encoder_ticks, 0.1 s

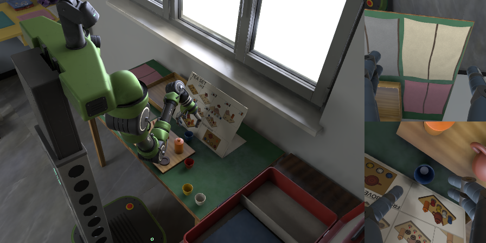R joints -37 19 94 -41 -104 -109, 518 22 125, -1 0 -100, -68 74 1, 69, tips 0 -43 145, 12 42 146, -12 43 147. L joints 60 11 123 -22 -99 -155, 268 622 224, 0 0 -100, -9 100 0, 126, tips 0 75 145, 12 -74 147, -12 -74 147. Torso joints 595. Base. Camera -243 -979 1338, 42 59 -69, 81 -58 0
1628,2261,3116,1583,869,808,69,0,-43,145,12,42,146,-12,43,147,2729,2175,3450,1799,919,281,126,0,75,145,12,-74,147,-12,-74,147,595,0,0,2048

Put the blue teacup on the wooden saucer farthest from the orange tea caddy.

1631,2250,3053,1592,929,858,68,0,-44,145,12,42,146,-12,43,147,2729,2175,3451,1799,919,281,126,0,75,145,12,-74,147,-12,-74,147,595,0,0,2048
